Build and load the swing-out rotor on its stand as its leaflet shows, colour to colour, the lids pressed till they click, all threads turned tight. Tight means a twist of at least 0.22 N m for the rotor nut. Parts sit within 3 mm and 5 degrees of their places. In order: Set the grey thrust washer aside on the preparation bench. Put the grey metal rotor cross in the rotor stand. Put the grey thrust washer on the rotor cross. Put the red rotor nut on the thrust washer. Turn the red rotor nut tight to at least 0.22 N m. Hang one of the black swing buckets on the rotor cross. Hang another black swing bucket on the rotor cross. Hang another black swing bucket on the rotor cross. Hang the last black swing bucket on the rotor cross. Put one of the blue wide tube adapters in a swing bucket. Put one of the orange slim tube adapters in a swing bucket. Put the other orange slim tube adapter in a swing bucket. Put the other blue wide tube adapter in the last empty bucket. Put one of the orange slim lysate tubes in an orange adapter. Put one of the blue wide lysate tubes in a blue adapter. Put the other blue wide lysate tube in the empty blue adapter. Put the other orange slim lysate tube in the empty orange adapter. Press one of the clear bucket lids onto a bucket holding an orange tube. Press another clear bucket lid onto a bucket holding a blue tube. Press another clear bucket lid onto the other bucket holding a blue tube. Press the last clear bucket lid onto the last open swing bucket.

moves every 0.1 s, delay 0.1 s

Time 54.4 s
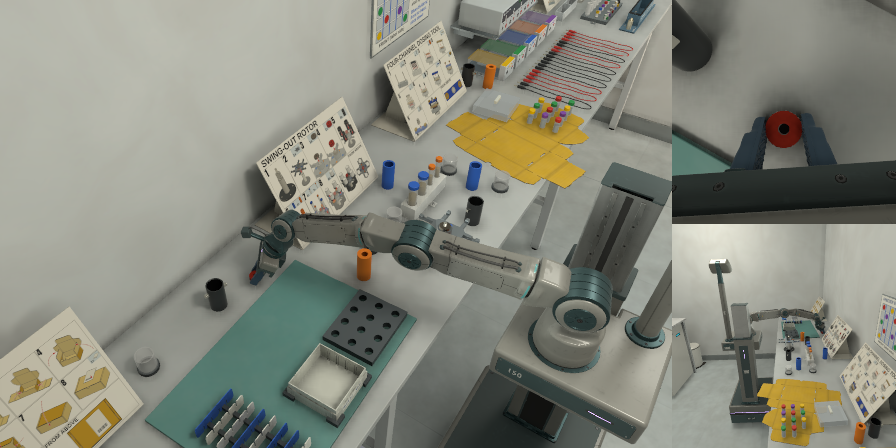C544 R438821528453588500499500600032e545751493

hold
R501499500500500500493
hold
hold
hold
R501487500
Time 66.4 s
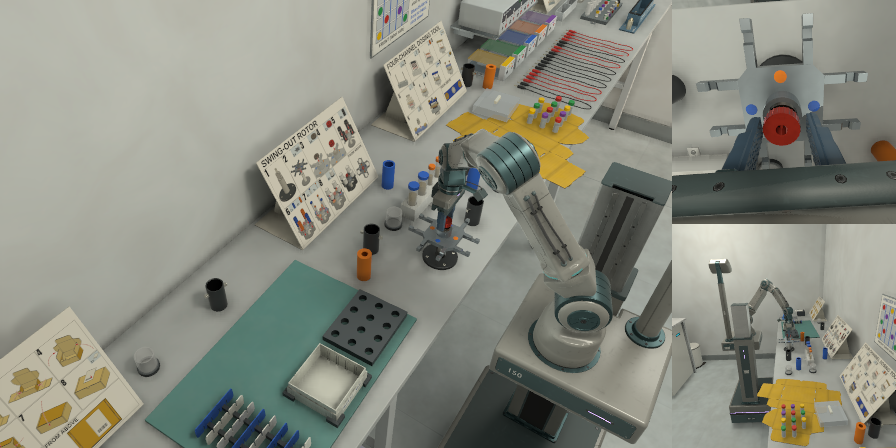C544 R572789550500600500454500411042e582679479

R500500500500443499500
R500500500500443500500
R501500500500444500500
R501500500500444500500
R500500500500444500500
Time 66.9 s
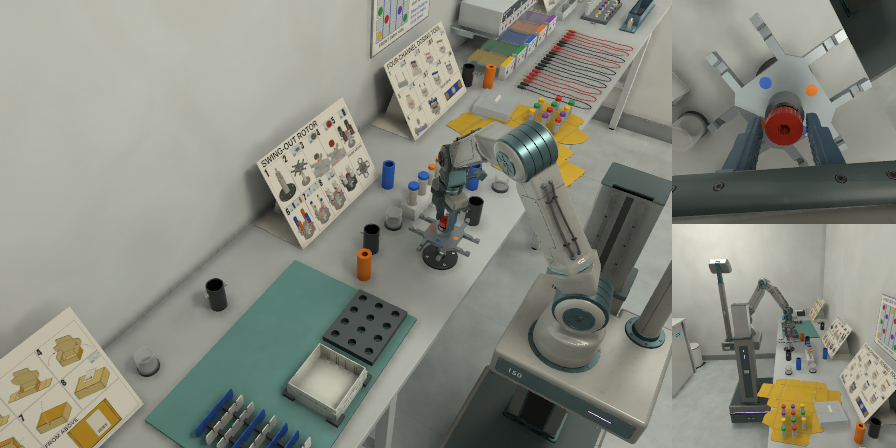C544 R572789550500600500551500414042e590676484

R500500500500443499500
R500500500500443499500
R500499500500443499500e515496509
R500500500500444500500
R500500500500444500500
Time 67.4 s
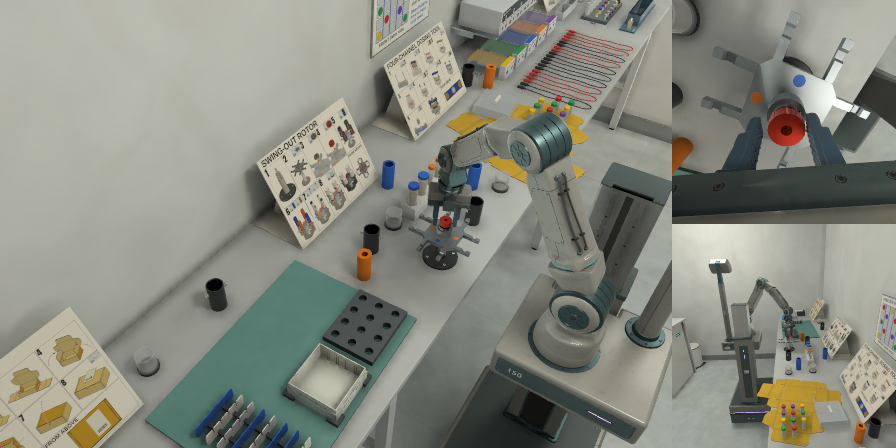C544 R572789550500600500599500488042e598673488

R500500499500444499500
R500500500500443499500
R500500500500443499500
R500500500500443500500
R500500500500444500500
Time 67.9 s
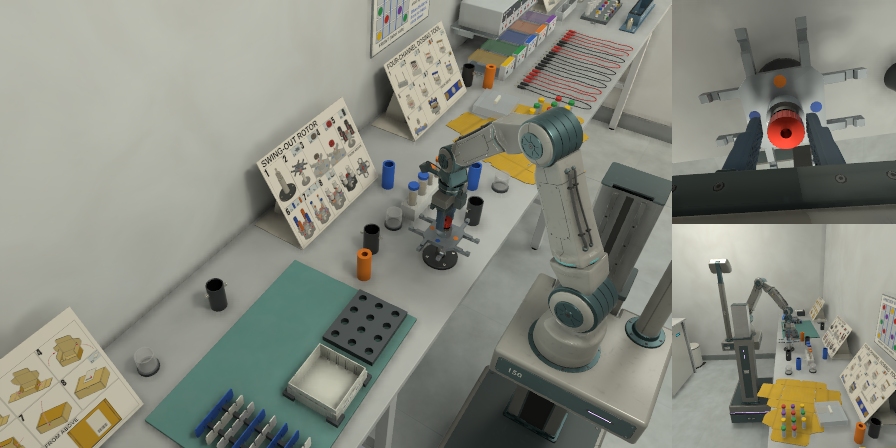C544 R572789550500600500554500584042e603673492

R501500500500444499500
R500500500500443499500
R499500500500443499500
R500500500500444500500e513500508
R500500500500444500500
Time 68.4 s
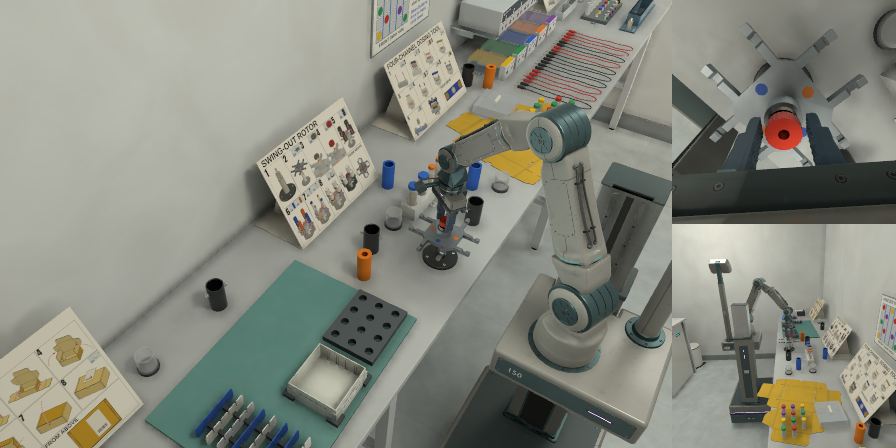C544 R572789550500600500467500594042e608672495

R501500500500443500500
R500500500500443499500
R500500500500443499500
R500500500500444500500
R500500500500444500500
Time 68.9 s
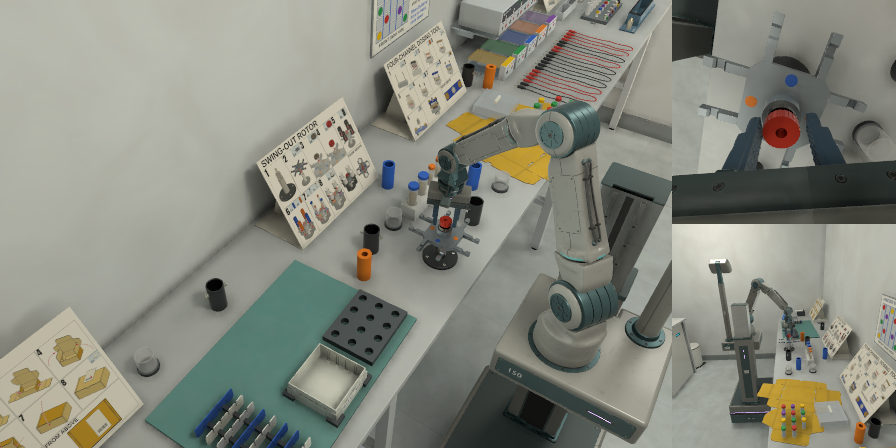C544 R572789550500600500401500511042e614673499

R500500500500443500500
R500500500500447500480e515503510
R500501500500466500500
R500501500500490500500
R498502499500521500500
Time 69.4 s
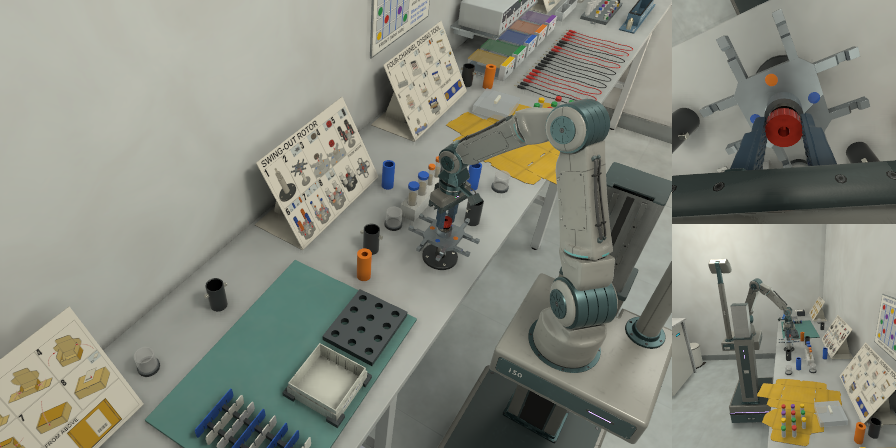C544 R573789550500600500423500436032e620674503

R498502499500545501500
R498501499500557501500
R498501499500559501500e490499494
R498501498500560501500
R497501498500560501500
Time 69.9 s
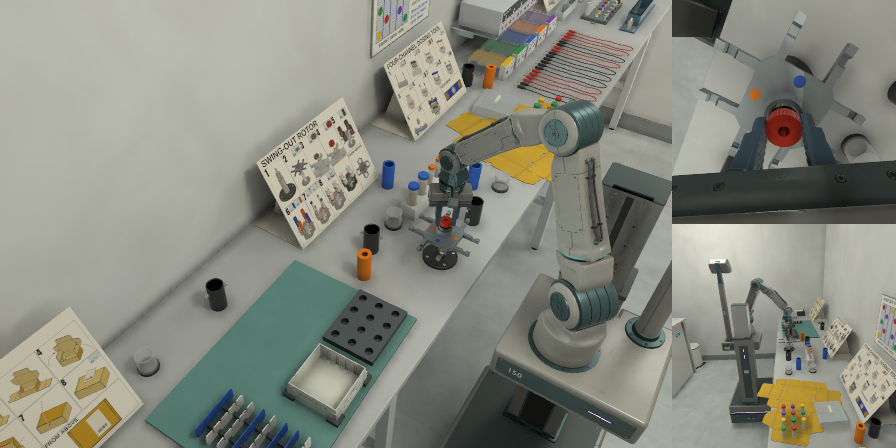C544 R573789550500600500401500512032e616673500

R497501498500560501500
R497501499500560501500
R497501499500560501500
R497501499501559501500
R497501499501559501500
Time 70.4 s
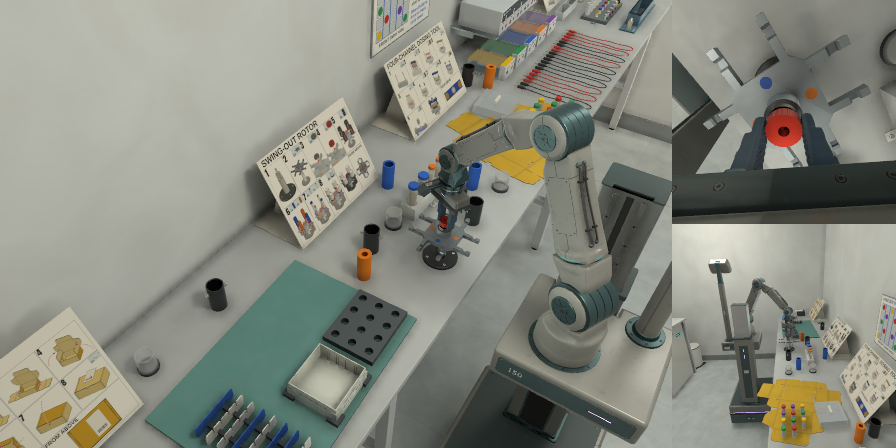C544 R573789550501600499461501592032e610673496

R497501499501560501500e492500494
R497501499501560501500
R497501500501560501500
R497500500501560501500
R497500500501560501500
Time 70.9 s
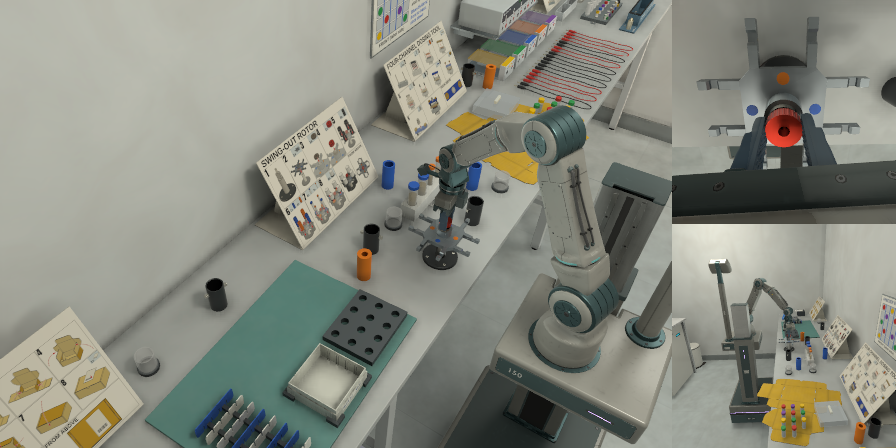C544 R573789550501600499560500580032e605673493

R497500500501560501500
R497500500501560501500
R497500500501560501500
R497500500501560501500e489501493
R497500500501560501500
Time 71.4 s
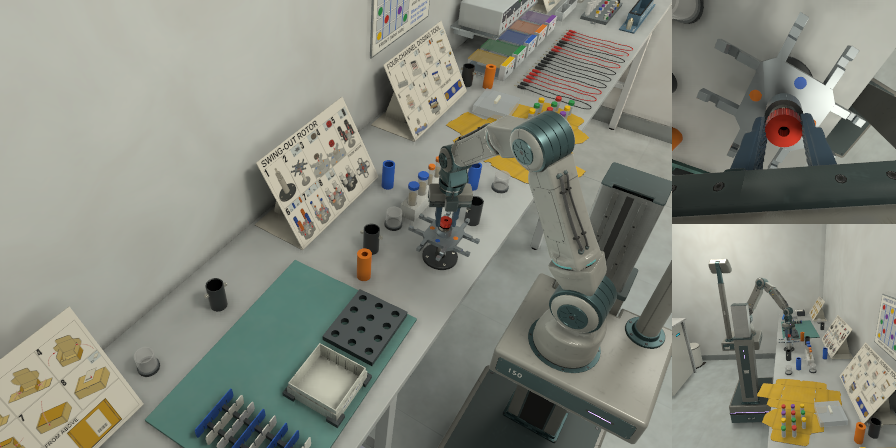C544 R573789550500600499599500489032e599674489

R498500500501559501500
R498500500501559501500
R498500500501560501500
R498499500501560501500
R498499500501560501500e487505491
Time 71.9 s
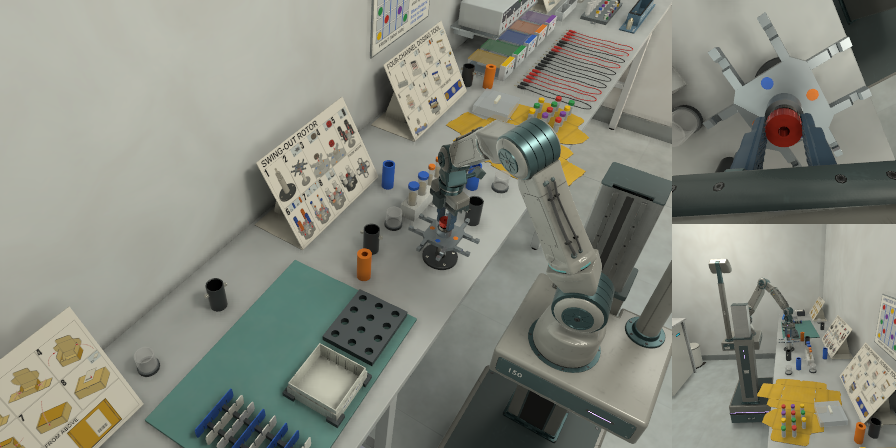C544 R573790550501600499540499409032e592675485

R498499499501560501500
R498499499501560501500
R498499499501559501500
R498499499501559501500
R498499499501557501500
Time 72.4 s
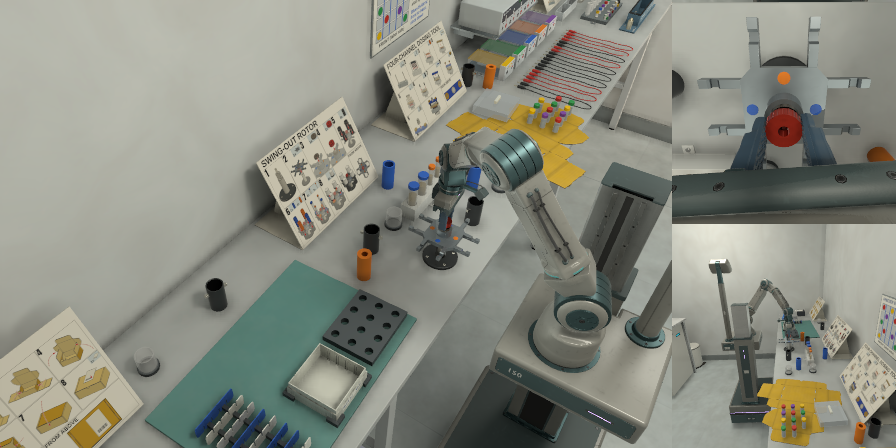C544 R573790550500600499441499419032e583679481

R498499499501552500500
R498499498501533500500
R498498498501514500500
hold
hold
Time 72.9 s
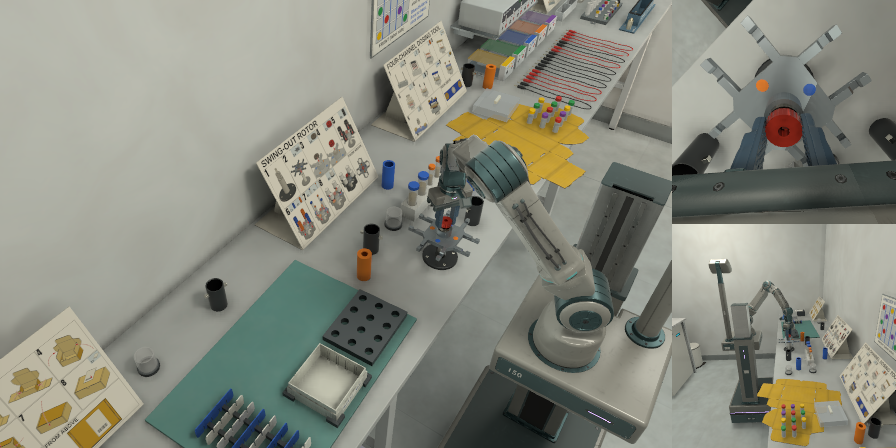C544 R573790550500600500406500466032e576683477

R500500499500500500500
hold
hold
hold
R500500500
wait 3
R500500499500500500511
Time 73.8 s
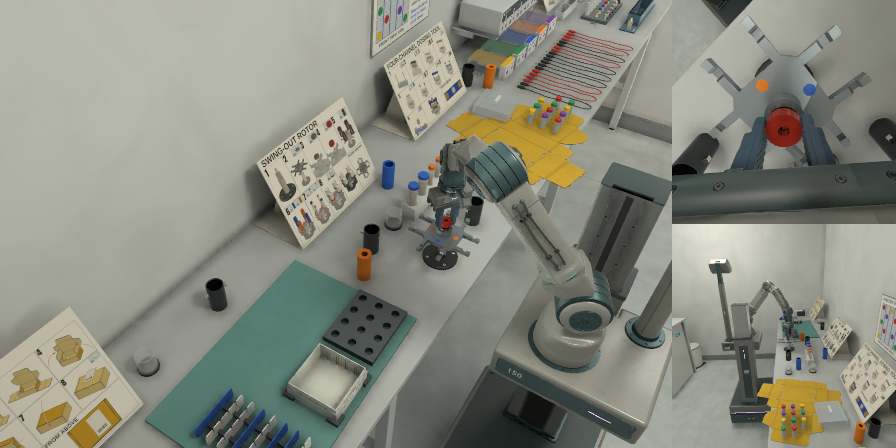C544 R573790550500600500406500465032e576683477

R499499499
R498499498500495500500
R498499499500476500500
R499499500500456500500
R501499501500445499500
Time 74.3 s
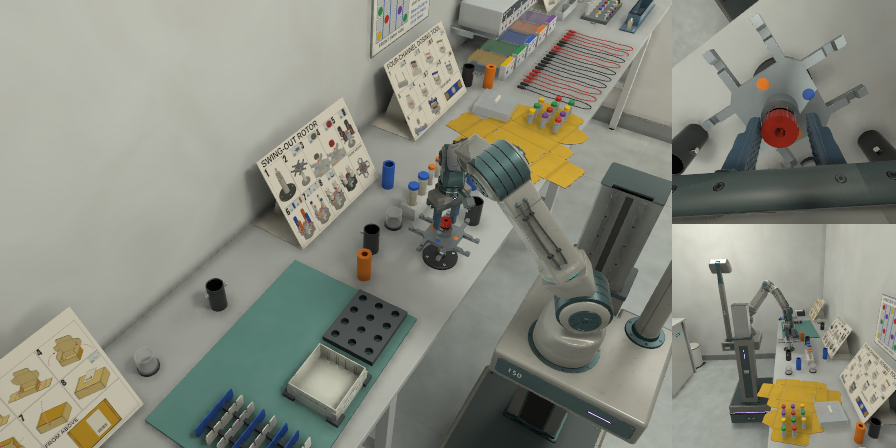C544 R572790550500600500416500445043e577682477

R500500500500443499500
R500500500500442500500
R500500500500442500500
R501500500500443500500
R500500500500443499500
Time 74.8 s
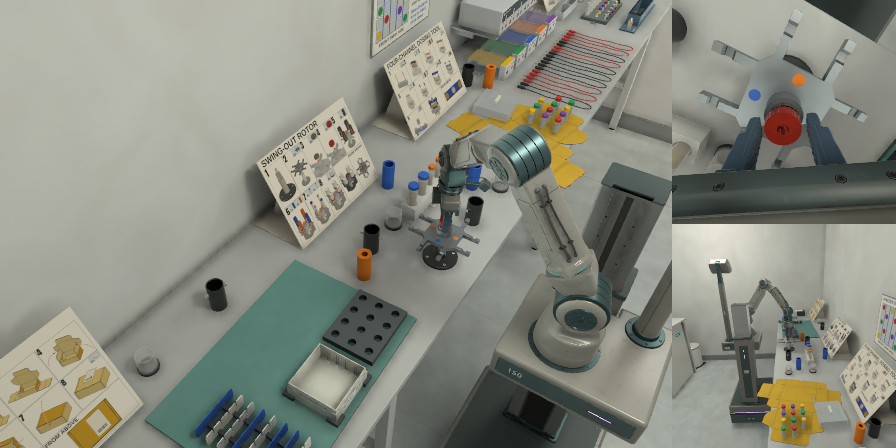C544 R572789550500600500504500400043e587677482

R500500500500442499500
R500500500500442499500
R500500500500443500500e517495510
R500500500500443500500
R500499500500442500500
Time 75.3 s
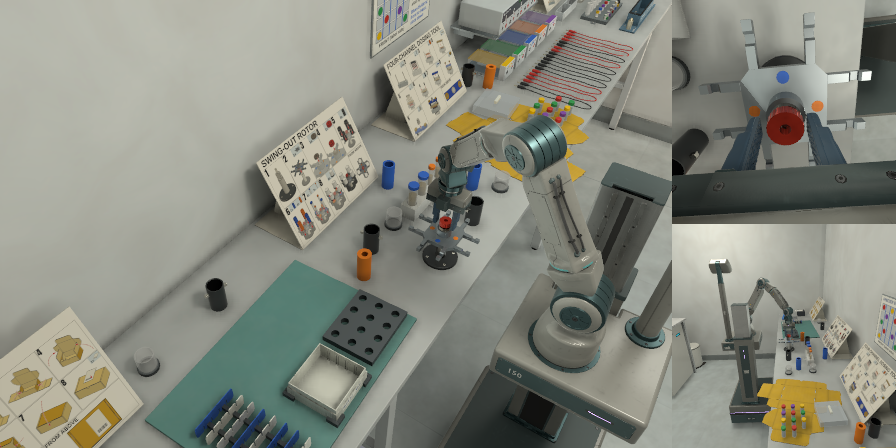C544 R572789550500600500588500452043e595674487

R500500500500442499500
R500500500500443499500
R500500500500443499500
R500500500500442499500
R500500500500442499500
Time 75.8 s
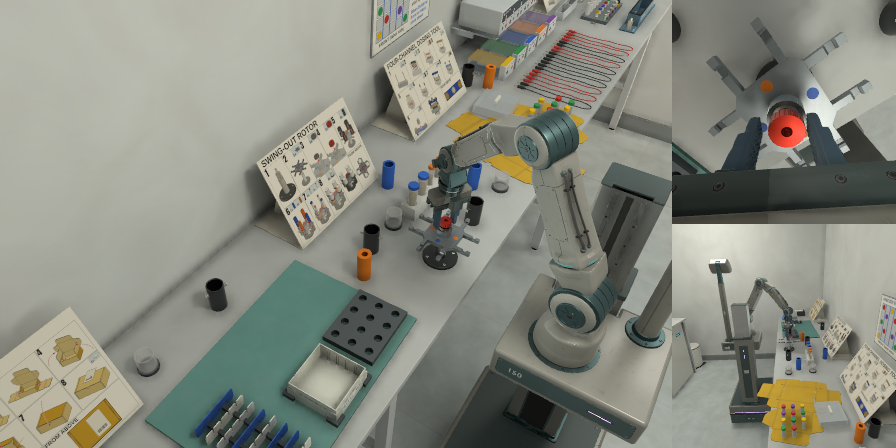C544 R572789550500600500586500550043e601673490

R500500500500442500500
R500500500500443500500
R500500500500443499500e513500509
R500500500500442499500
R501500500500442500500
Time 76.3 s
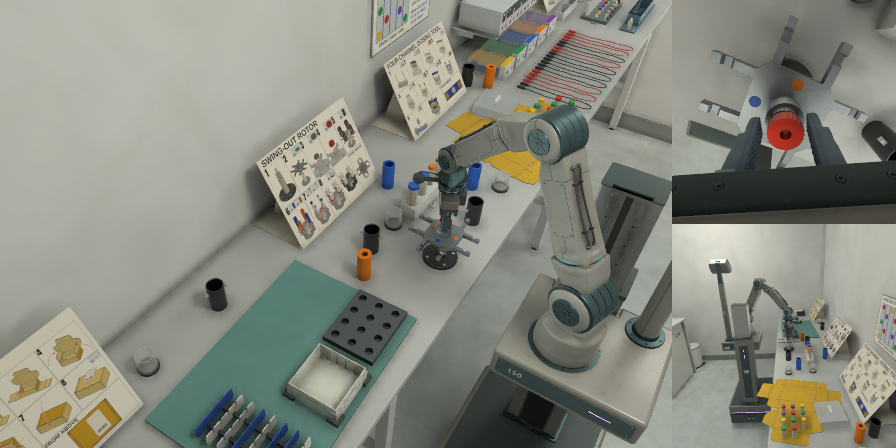C544 R572789550500600500501500600043e607673494

R500500500500442500500
R500500500500443499500
R500500500500443499500
R500500500500442500500
R500500500500442500500
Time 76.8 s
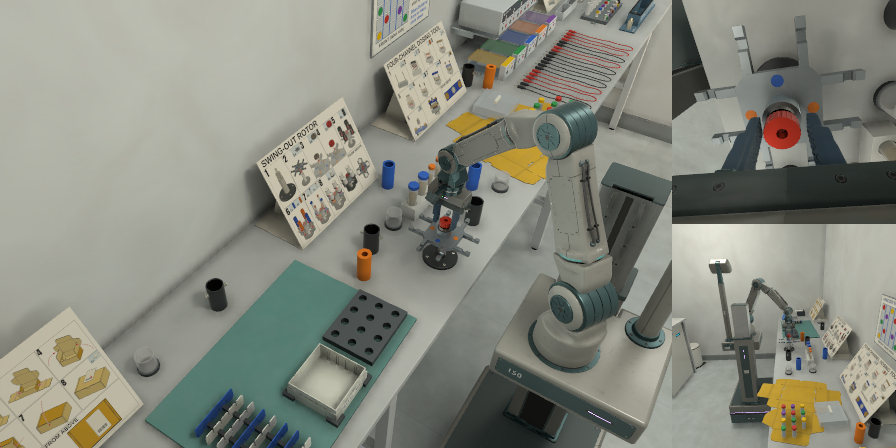C544 R572789550500600500420500560043e612673498

R500500500500442500500
R500500499500443500500
R500500499500443500500e513502509
R500501500500446499479
R500501501500465500500
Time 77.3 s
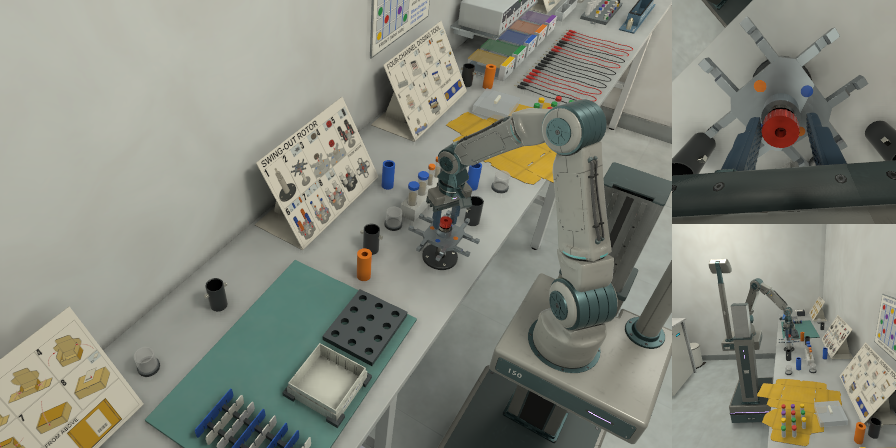C544 R572789550500600500407500462043e618673501

R499501500500490501500
R498501499500521501500
R498501499500545501500
R498501499500557501500
R498501499500559501500
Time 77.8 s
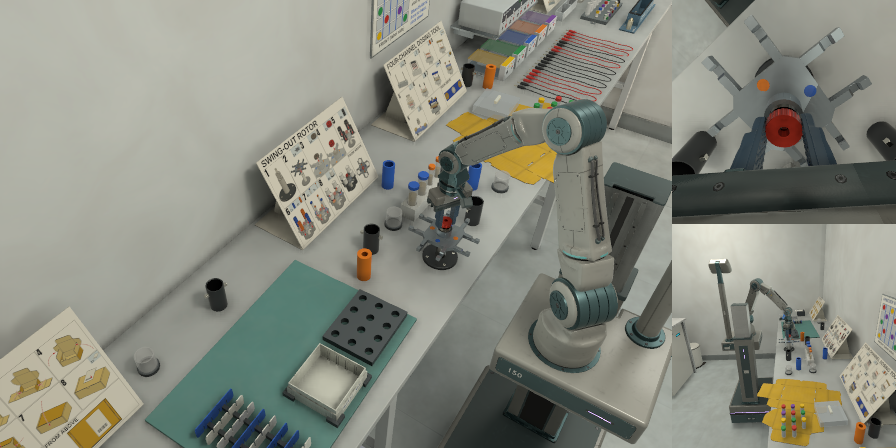C544 R573789550500600500408500461032e618673502

R497501499500560501500e491499494
R497501499500560501500
R497501499500560501500
R497501499500560501500
R497501499500560501500
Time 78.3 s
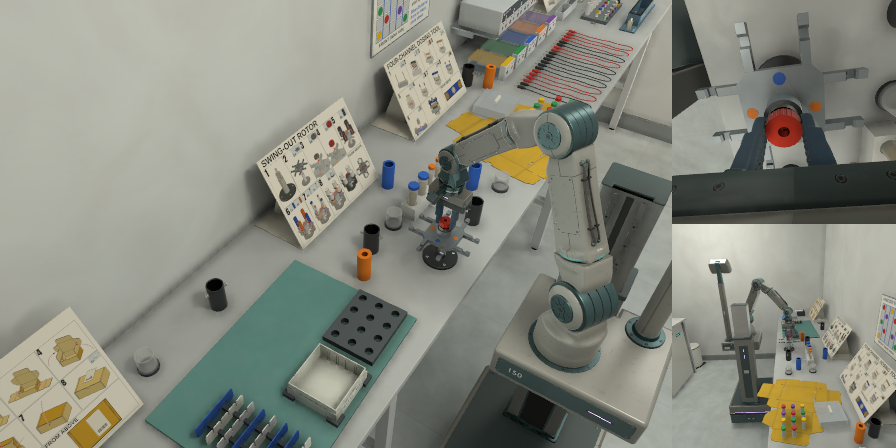C544 R573790550501600500427501568032e612673498

R497501499501560501500
R497501499501560501500
R497501499501560501500
R497500499501560501500
R497500499501560501500e492500494
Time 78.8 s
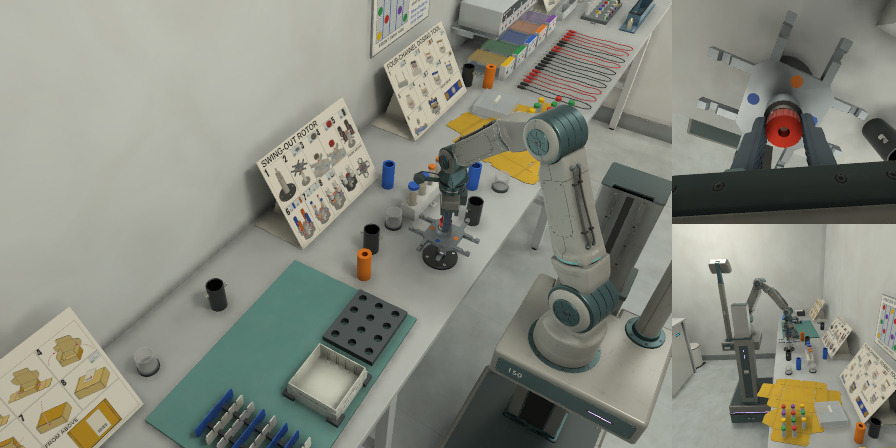C544 R573790550501600499522500598032e606673494

R497500500501560501500
R497500500501560501500
R497500500501560501500
R497500500501560501500
R497500500501560501500
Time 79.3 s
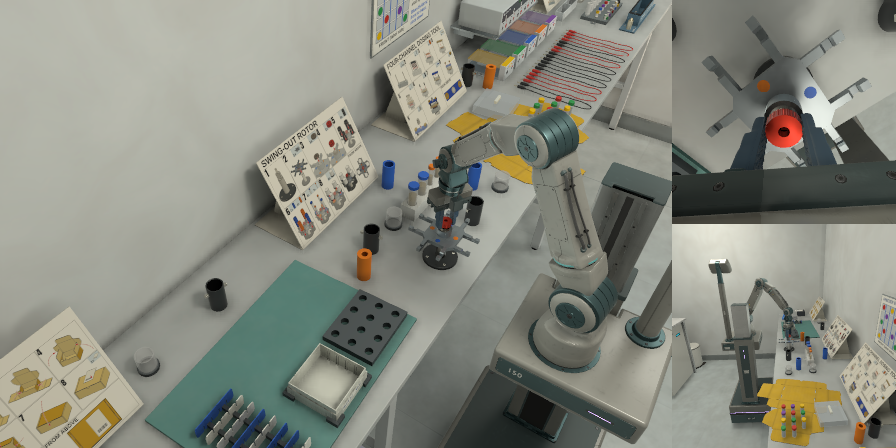C544 R573790550501600499595500530032e601673491

R497500500501560501500
R497500500501560501500
R498500500501560501500
R498499499501560501500e488503492
R498499499501560501500
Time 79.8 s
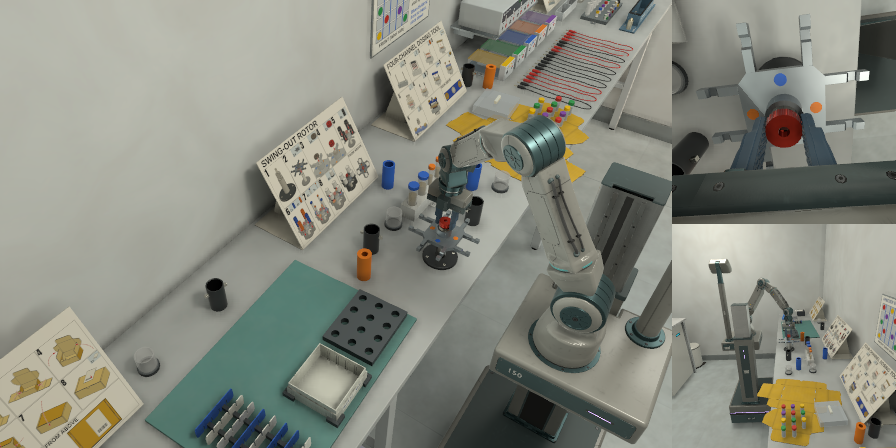C544 R573790550500600499581499441032e594675487

R498499499501560501500
R498499499501557501500
R498499499501545501500
R498499499501532501500
R498499499501525501500
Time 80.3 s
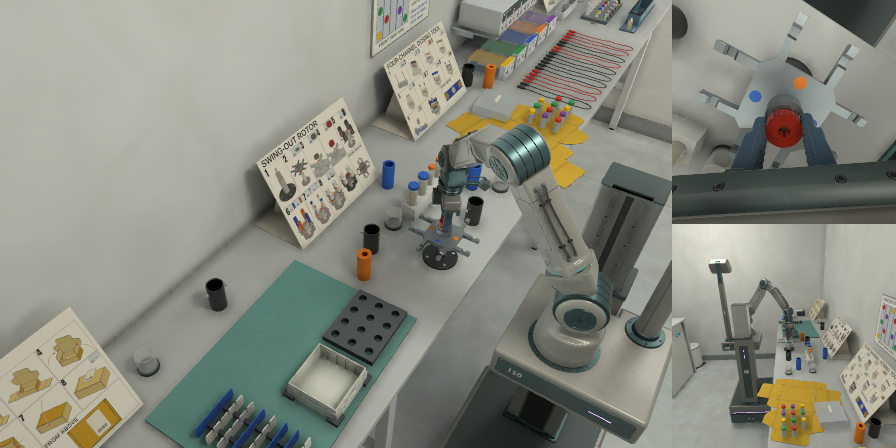C544 R573790550501600499493499400032e587677483

R498499499501524501500
R498499499501523501500
R498499499501523501500e496501495
R498499499501523501500
R498499499501523500500
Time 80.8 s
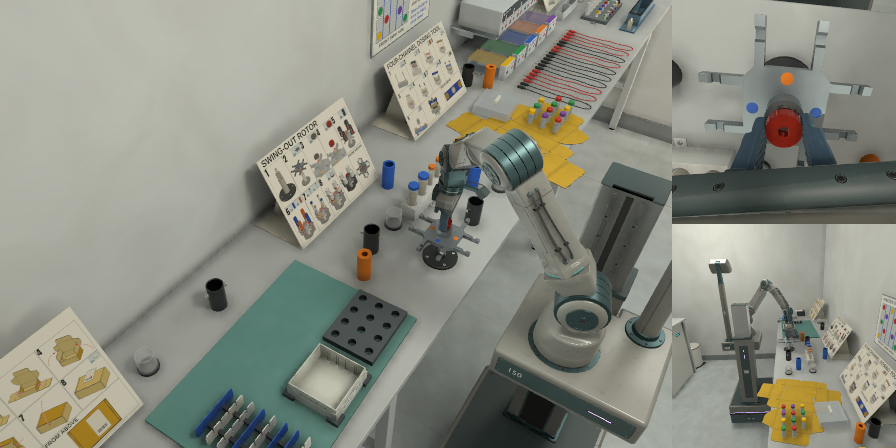C544 R573790550500600499454499411032e583679481

R498499499501523500500
R498499499501522500500
R498498499501516501500
R500500499500499500500
hold
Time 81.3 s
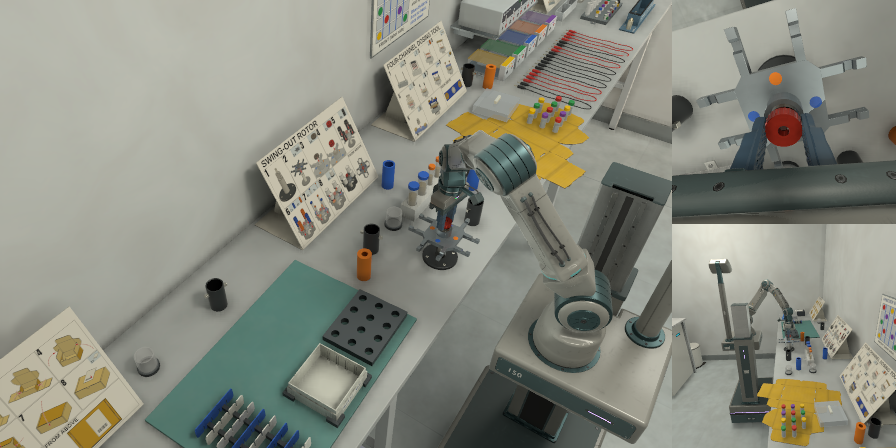C544 R572790551500600500430500428032e580680479

hold
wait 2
R500500499500504500500
R500500499500509500500
R500500499500512500500
R500500499500513500500
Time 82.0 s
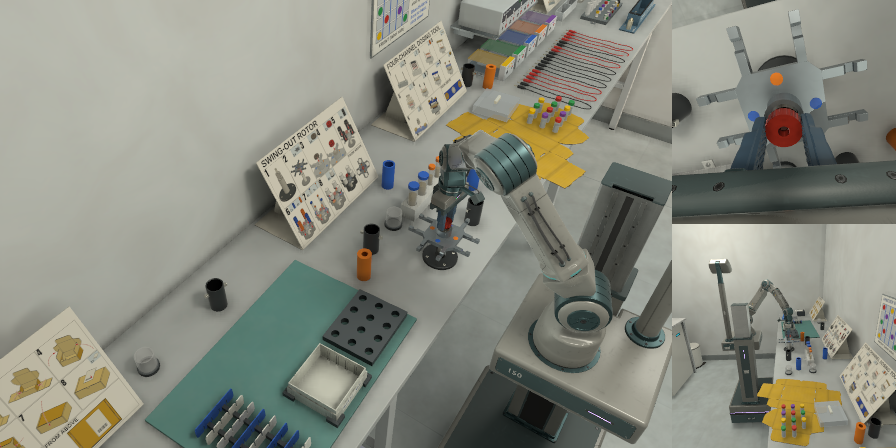C544 R573790550500600500431500428032e580680479

hold
R499500500
hold
hold
R499500500501503500513
hold
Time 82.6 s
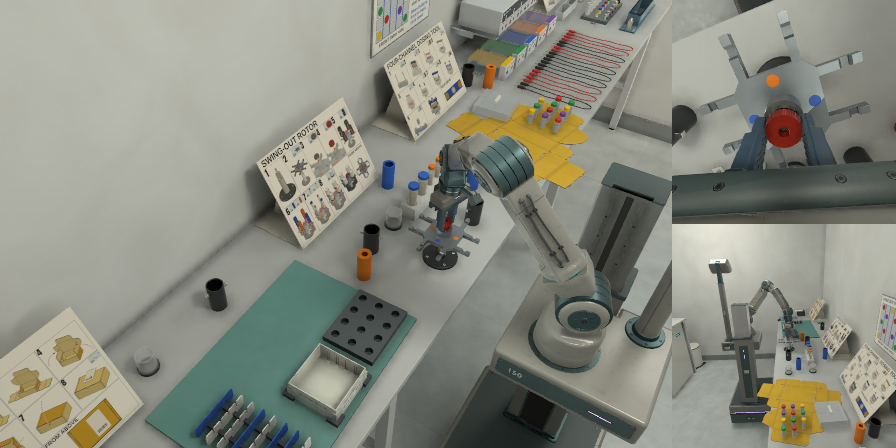C544 R573790550500600499424500434032e579681479

hold
R500499500500501500500
R500492500500500500500
R500480500500499500500
R488474502500490500525
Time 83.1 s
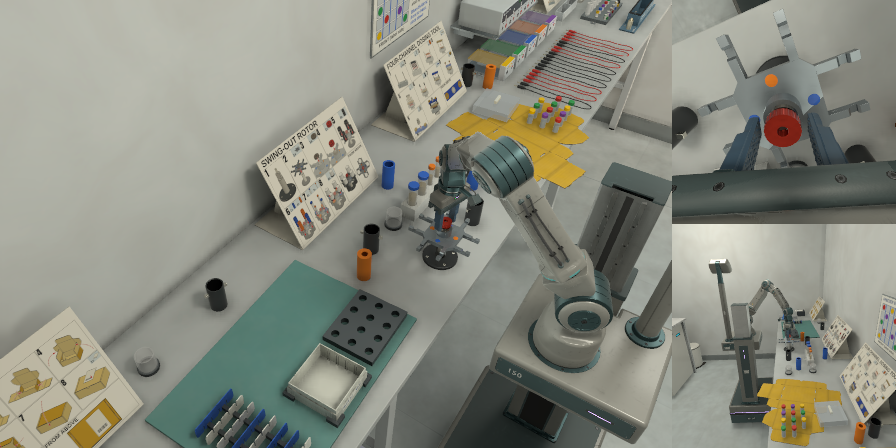C544 R572789550500600500423500436045e579681478

R469478506500477500500
R455489508500466499500
R453500508500461499500
R457506507500460500500
R460509507500460500500
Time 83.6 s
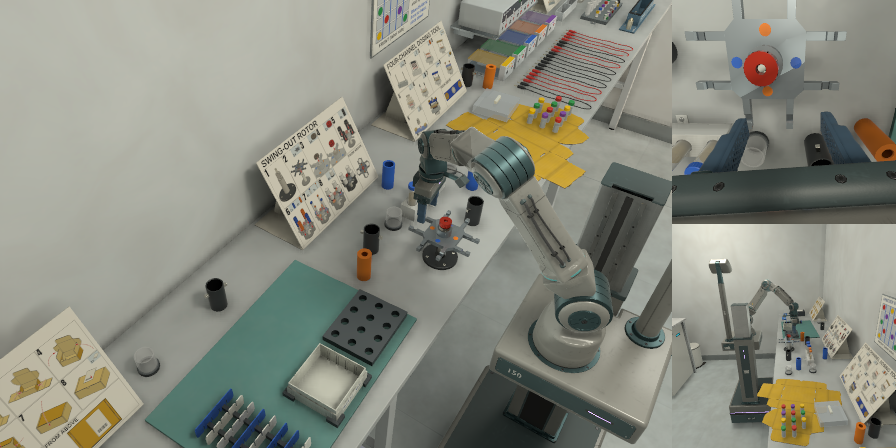C544 R557781553501600500457500410070e578681478

R461510506500460500500
R461511506500460500500
R459512507500461500500
R456514508500461500500
R459516507500466500500
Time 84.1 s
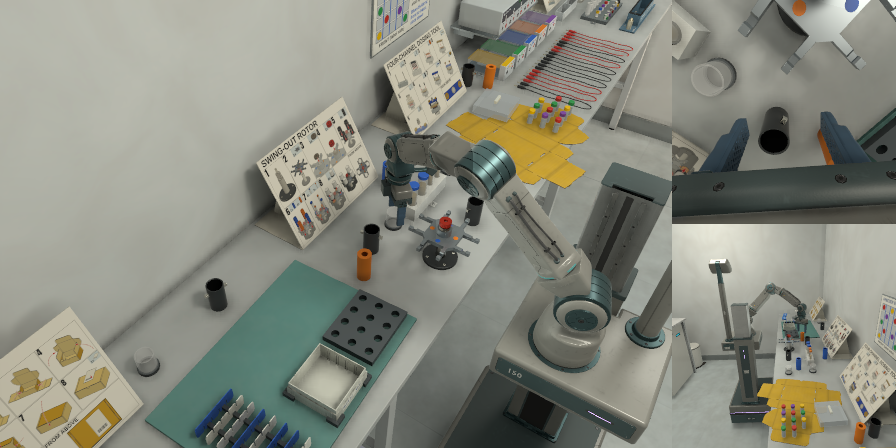C544 R536786556501600500527500404070e572689486

R469518505500475500500
R481514503500486501500
R491507501500494501500
hold
hold
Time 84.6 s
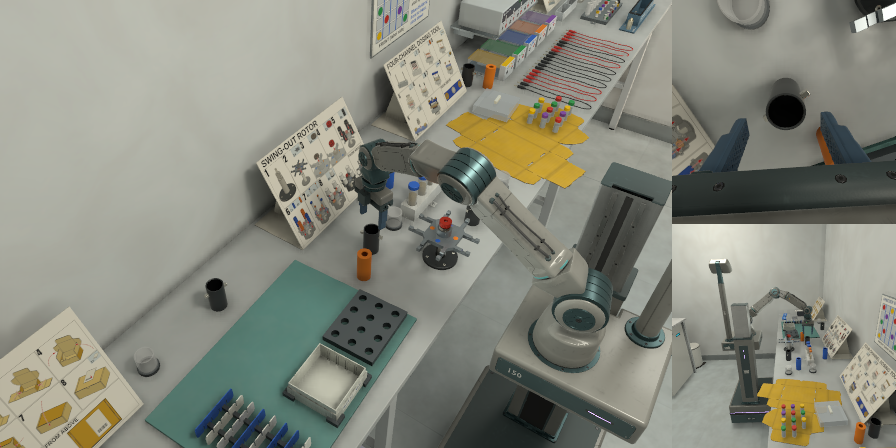C544 R522794558500600500562500421070e566698492

hold
hold
R500507498
R500514497
R500521497
R500522498
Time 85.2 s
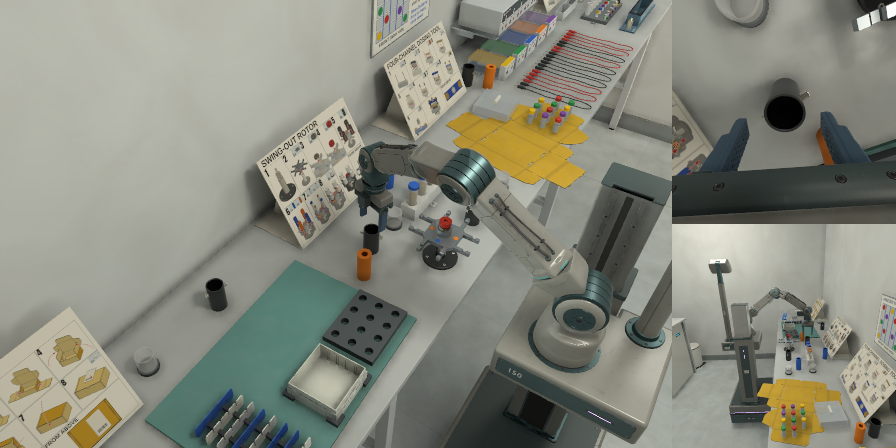C544 R522796558500600500562500421070e566699492

R500520499
R500515500
R500510500
R500506500
hold
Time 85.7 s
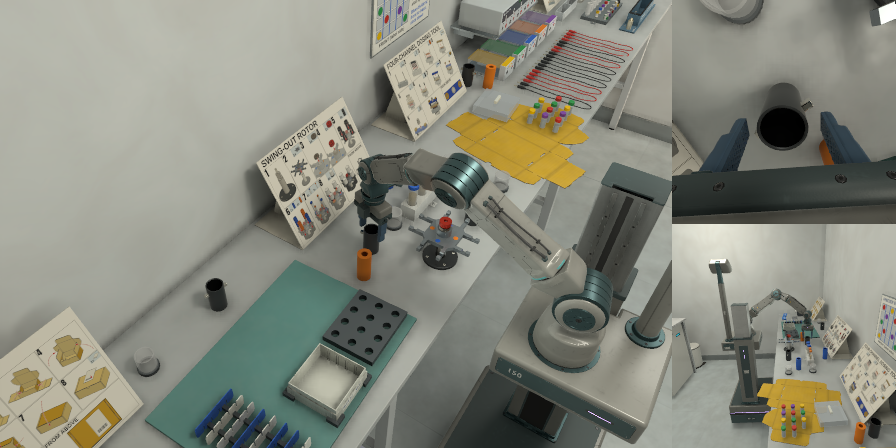C544 R522805557500600500562500421070e563702493

hold
R500499500500500500471
hold
R500500500
hold
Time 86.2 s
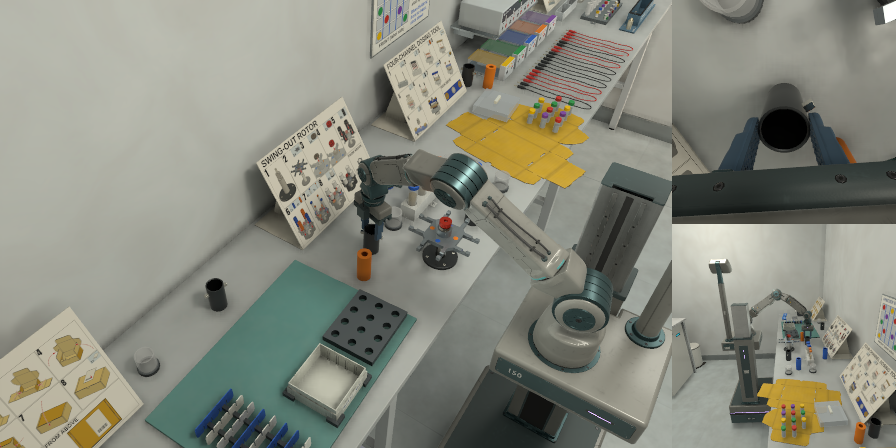C544 R522806557500600500562500421047e563703493

hold
R500500500500500500493
R500500500500500500504
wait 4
R501486500500501500500
R503470502
R511453507500502501500e518477498
R521446514500504501500e523475500
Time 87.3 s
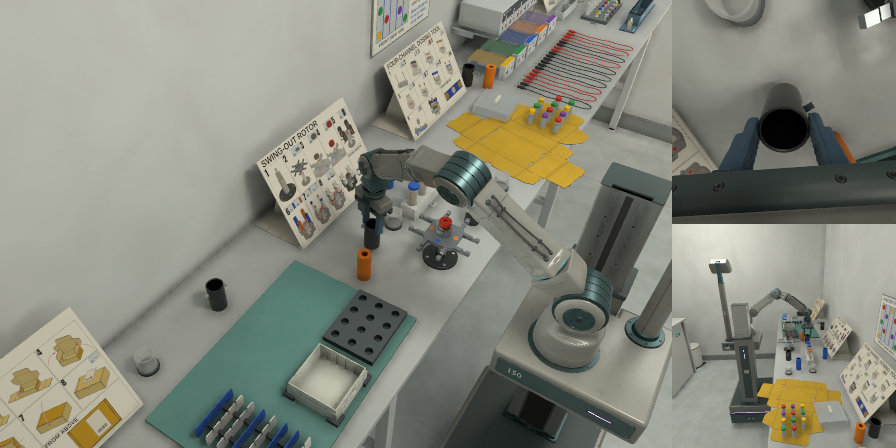C544 R522800558500600500561500421047e564700492

R535449522500505500500e526476504
R545460525499505500500
R555473525499506500500
R562482522499506500500
R566489512500506499500
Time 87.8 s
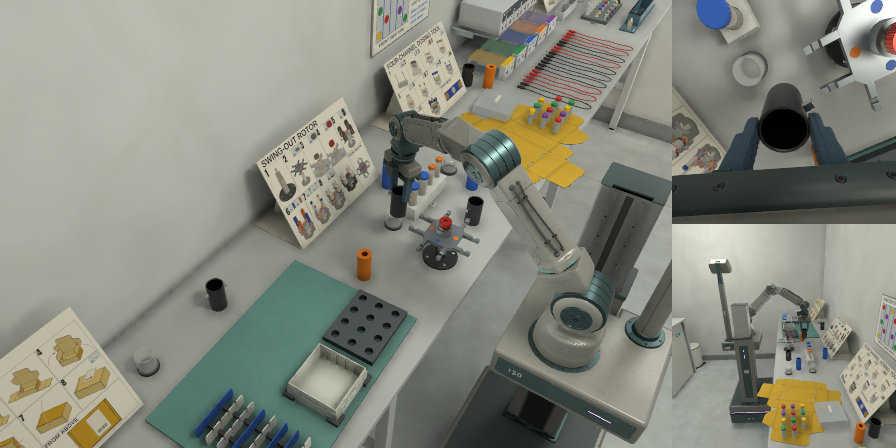C544 R541778568499600499554500416047e578688495

R567493503500506499500
R566497492500505500500
R563499486500504500500
R550503486
R533507489499502499500
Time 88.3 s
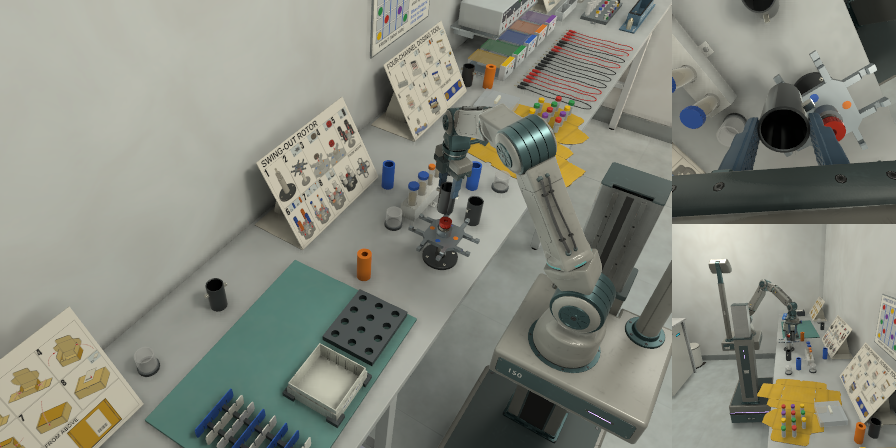C544 R578775568499600499546500411047e592678492

R515506495
R504502498
hold
hold
R499503501501500500500
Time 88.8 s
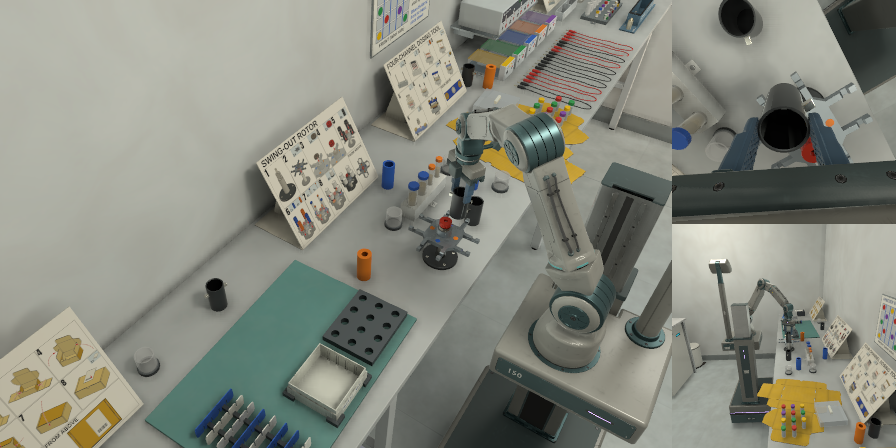C544 R583777566500600498545499410047e596676491

R499507501
R499511500
R500512500
R500517500
R500523500
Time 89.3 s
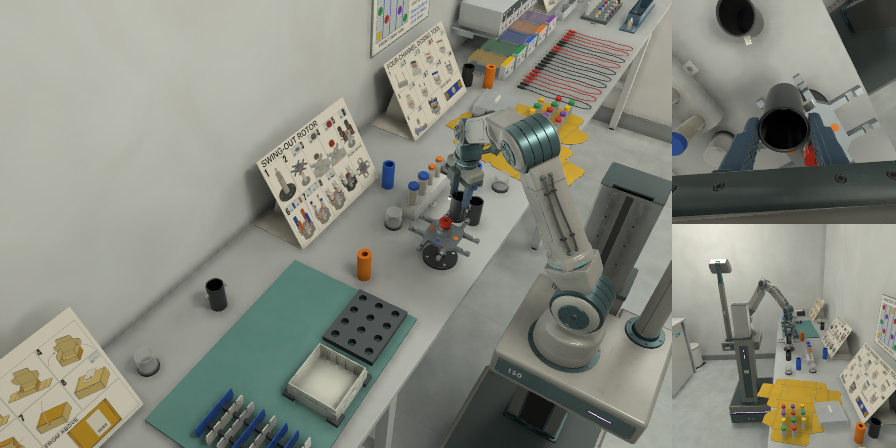C544 R583782566500600499545499410047e594677492

R500526500
R500525500
R500521500
R500516500
R500510500
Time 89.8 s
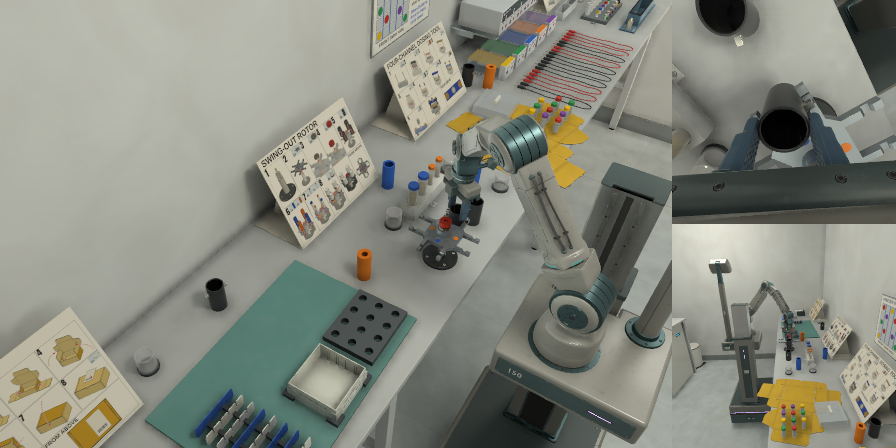C544 R583793566500600499544499410047e590681497

R500507499
R500505500
R500504500
hold
hold
R500500500
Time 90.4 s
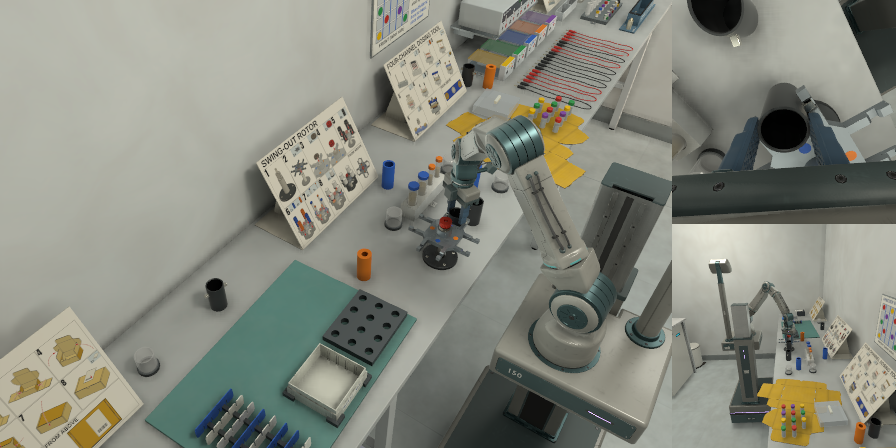C544 R583797566500600499544499410047e589683499

hold
hold
hold
R500500500500500500512
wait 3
R500495500
R500483500500499500500
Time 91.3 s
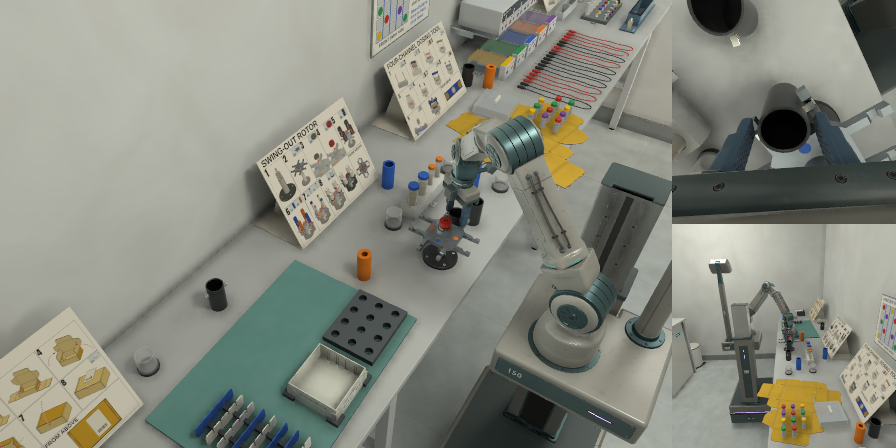C544 R583797566500600499544499410059e589683499

R493470496501496499511
R478464485502489497500
R461467474503482495500
R449479467504476494500
R443490465505473493500
